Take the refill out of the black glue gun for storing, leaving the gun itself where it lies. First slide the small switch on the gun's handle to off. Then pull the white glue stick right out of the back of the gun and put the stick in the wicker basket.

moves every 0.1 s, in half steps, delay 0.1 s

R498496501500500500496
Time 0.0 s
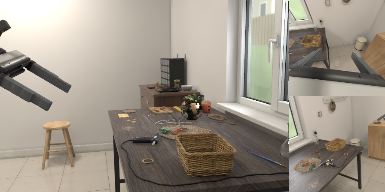C509 R446526431584554503493516402128

R502500513500498500500
R507506531498492501487
R516512557496486501500
R522518580496482501476
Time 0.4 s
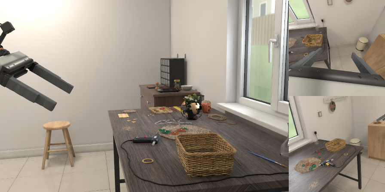C509 R447527436583555505496515401120

R526522601496478501500
R532526612496476501489
R532530616496474501500
R532530619496472501490
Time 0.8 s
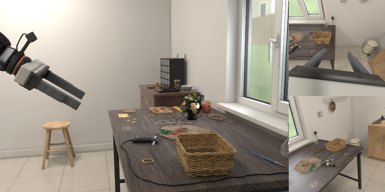C509 R454533457581556516512511401093

R532530619496472501500
R531530615496472501500
R531532615496472501489
R532532616497472500500
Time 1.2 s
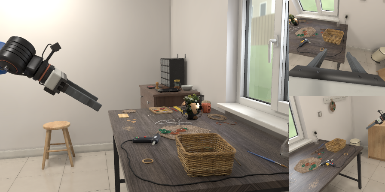C509 R462541482576558530531507405072

R532532616497472500489
R531534618496472501500
R532534619497472500490
R531536618497472500500
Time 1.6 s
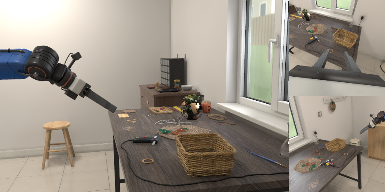C509 R469549507569560542549504413051

R529536616497472500488
R531536618497472500500
R531538618497472500490
R529540616496472498500
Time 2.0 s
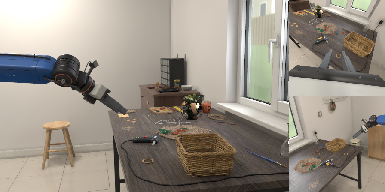C509 R476557532559561552565501424029

R530540613496470498497
R530540613497470500500
R530542613497472500500
R529544611497472500500
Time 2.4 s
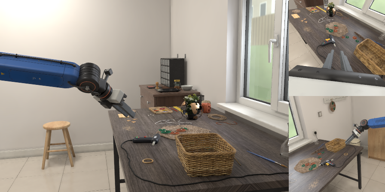C509 R483567556548563561580498439026

R529548611497472500500
R528550610499472498500
R527552608499472498500
R527556605498472497500
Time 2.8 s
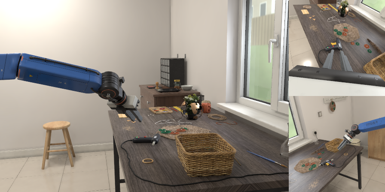C509 R490578580535565567590496457026

R525560595496474498500
R520558581497478500500
R516552565500480500500
R510544546500484500500
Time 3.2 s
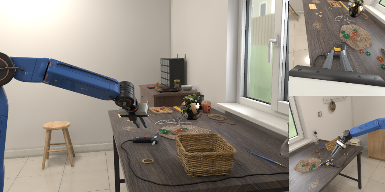C509 R495591599523567570596494474026

R504536531500488500500
R501524516
R500514507502496499500
hold
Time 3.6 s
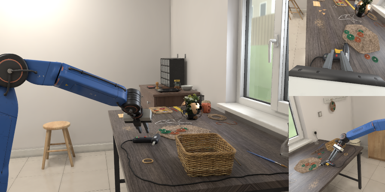C509 R496599605518567572598494481026

hold
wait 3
R497494500
hold
R498494501
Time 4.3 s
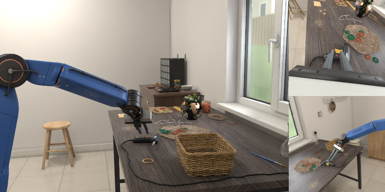C509 R496599605517567572598494482026

hold
hold
hold
R496500501
R494504502
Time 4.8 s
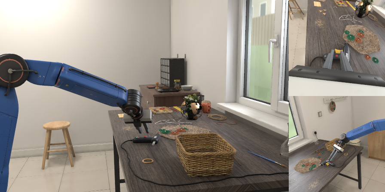C509 R496599605517567572598494482026

R495506503
R493506505
R495506503
R498506504
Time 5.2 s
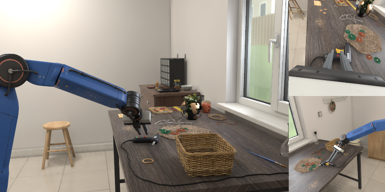C509 R495601606517567572598494482026

R501508504
R501508504
R501508504
R501506504
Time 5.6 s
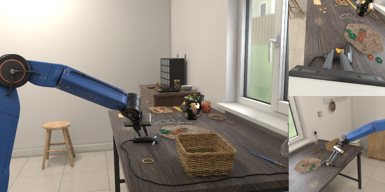C509 R496603607517567572598494482026

R501506504
R497496500
hold
hold
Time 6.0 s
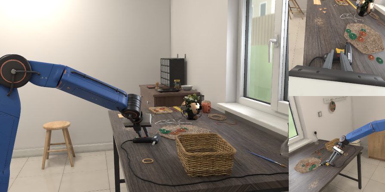C509 R496604607517567573598494482026

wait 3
R500500500
R498502501499500498491
R493504500
R487502502498500501487
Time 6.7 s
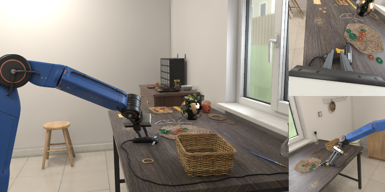C509 R496604608518567572598493482026

hold
hold
hold
R497500500497500500517
R499490498488500504500
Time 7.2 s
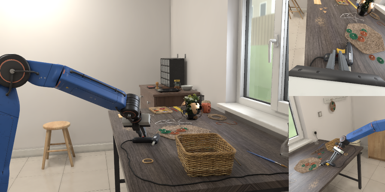C509 R495604608518567572598494482013

R503478493476500507500
R515470480467500508500
R528470463465500510500
R536480450464502511500
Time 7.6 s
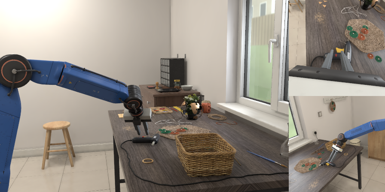C509 R496601606514578561598495482030

R540490443462502509500
R540500445462502509500
R533506453465502510500
R521508471471500508500
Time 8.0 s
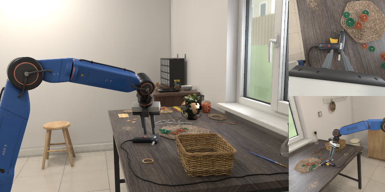C509 R504599594509592538598498482030

R510508486477500506500
R503504493485500503500
hold
R497496500500500500500
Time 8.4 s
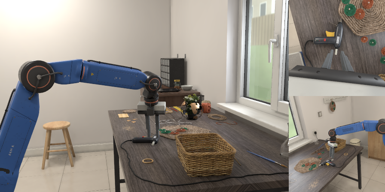C509 R508601590504598522598500482030

hold
R498498501498500501489
R497504500487500502500
R496512498478500503500
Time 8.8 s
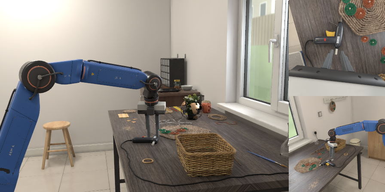C509 R507601590504598520598500482030

R494518499473500504500
R496522501472500505500
R498528504470500506500
R497530507473500507500
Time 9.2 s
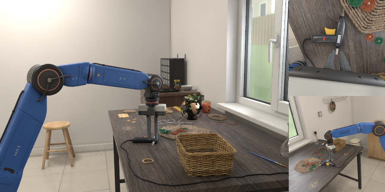C509 R507606590500600500598500482019

R499520508483500504500
R500506510
R499498506
hold
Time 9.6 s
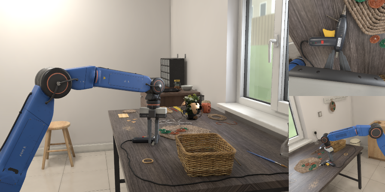C509 R507610592498599490598500482019

R500496500500500500481
hold
hold
hold
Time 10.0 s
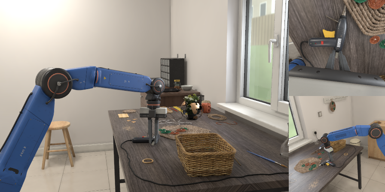C509 R507610592497599490598501482010

R497496500
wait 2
R499496498
hold
R499498498497500500500
R499502496487500502500
R497508492473500504500
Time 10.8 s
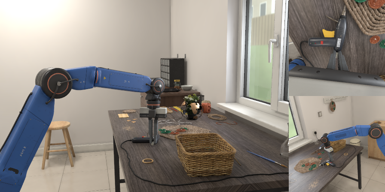C509 R507610592498599489598500482010

R496514491464500508500
R496514491461500507500
R496514488460500509500
R496514488461500507500
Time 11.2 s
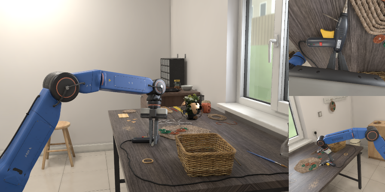C509 R507611590494595468598500481010

R496514488464500508500
R495514486464500508500
R497514485464500508500
R496512488469498507510
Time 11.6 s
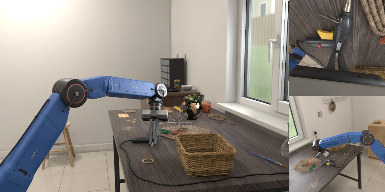C509 R506611587490583445598500481010

R497502492482498505507
R498494497495500503500
R498492501512500499500
R500492507524500496500
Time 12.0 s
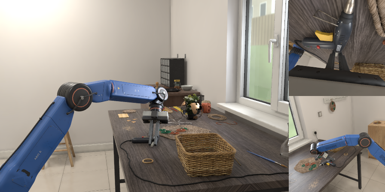C509 R506611586487575435598500481019

R499490508531500493500
R500496510534500493500
R500494510534500493500
R501496509534500493500
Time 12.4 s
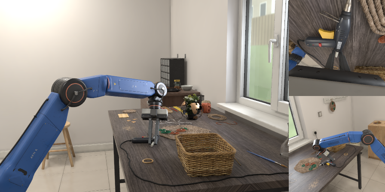C509 R506610588491587452598500482017

R501494509537500494500
R500494507537500494500
R500496510533500494500
R501496509528500495500
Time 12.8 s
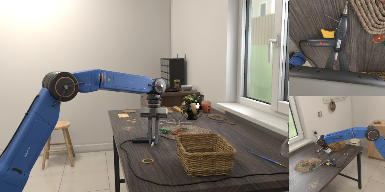C509 R507611590495597476598501482017

R500496507519500496500
hold
hold
R499498498500500500483
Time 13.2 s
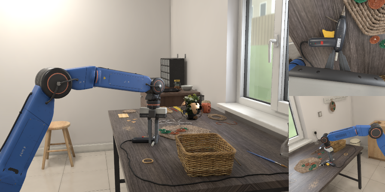C509 R507610592498599490598500482017

hold
R499496498
hold
hold
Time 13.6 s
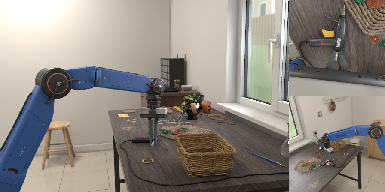C509 R507611592498599490598501482010

hold
R499496498497500500500
R498502497487500502500
R498508494472500505500
R497512492463500506500
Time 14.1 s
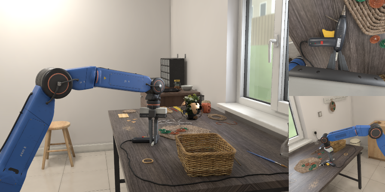C509 R507610591497599487598500482010

R496512491461500507500
R496512488461500507500
R495512486460500509500
R495512486461500507500
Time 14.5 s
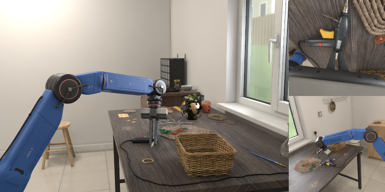C509 R507611589493592462598500482010

R496512488466500507500
R495510486467500508500
R495510486470500506500
R498512490479500505500
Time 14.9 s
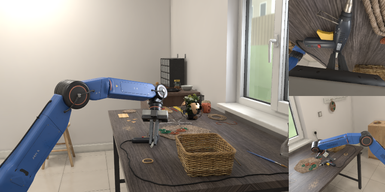C509 R506611587489579440598500481010

hold
R498512497
hold
R498510497498500501509
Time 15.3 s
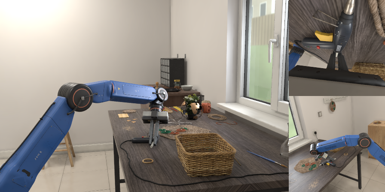C509 R506611586487574434598500481010

R497504500
R497498500500500500500
R497496500
R497496495
R496496488500500500509
R495496482500500500509
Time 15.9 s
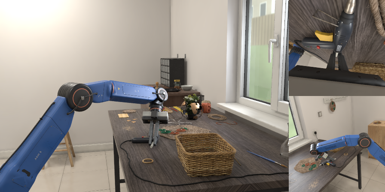C509 R506611586487574434598500481010

R494494477500500500509
R494494470
R492496464
R491496462
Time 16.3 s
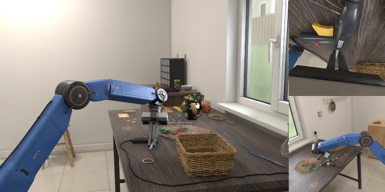C509 R505611580487574434598500481011

R492494464
R494494467
R496496481
hold
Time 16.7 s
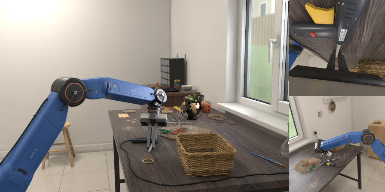C509 R503611573487574434598500481011

hold
R500480497500492500505
R503462493500484500500
R508444487500474500500
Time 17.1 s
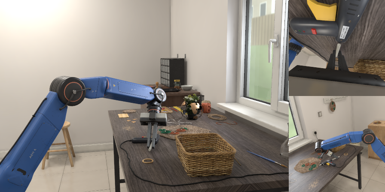C509 R504609572490574433599500485011

R516434481499466498500
R530420469499458498500
R544416458499450498500
R556422447499448498500
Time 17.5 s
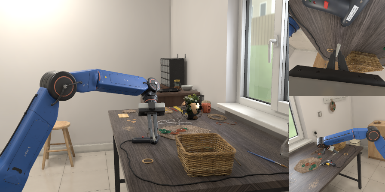C509 R509594567508573433599500512010

R562432442498448497500
R569446435496448498500
R574456431498446497500
R577468432498446497500
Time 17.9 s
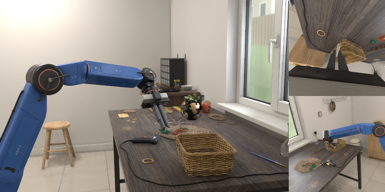C509 R523581554534572439587500549010

R577476432498448497500
R576484430499448496500
R574490431499448496500
R567494439500452497500
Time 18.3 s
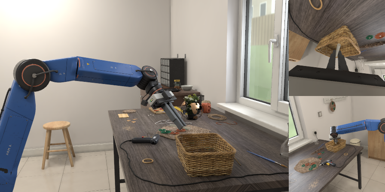C509 R540577539556571456562500578010

R558500447500458497500
R545502459500468497500
R530502469499478498500
R516500484499488498500
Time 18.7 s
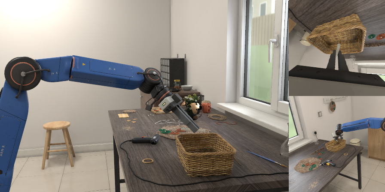C509 R552578529566570473538500593010

hold
hold
R497496500
R499500498501500502500
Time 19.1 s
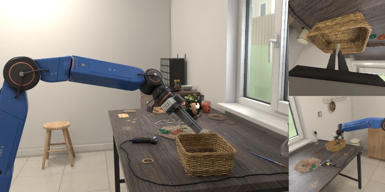C509 R553578527568569475535500594010

R506514498503500508500
R512534496506500515500
R515554494508500521500
R517570493510500525500
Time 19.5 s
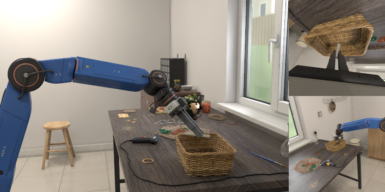C509 R555584527562575477534500594010

R514580495510500525500
R509580496508500521500
R505566497505500514500
R502552499
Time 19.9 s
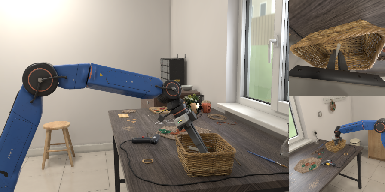C509 R558601526548586482534500594010

R500536500501500502500
R500522500
R500508500
hold
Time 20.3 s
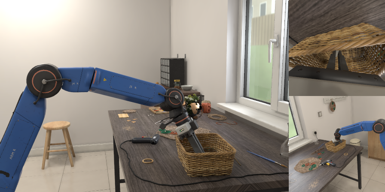C509 R558609525547587483534500594010

hold
hold
R498496501
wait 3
R498496501500500500516
hold
hold
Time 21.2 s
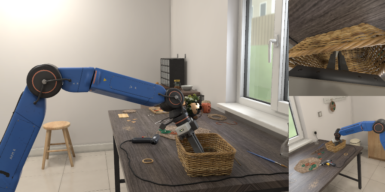C509 R558609526547587483535500594010

hold
hold
hold
R497488500
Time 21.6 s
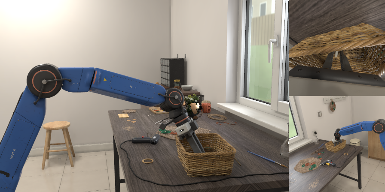C509 R558609526547587483534500594026

R497472500
R494448502499500498500
R488424504498500497500
R485408506498500494500
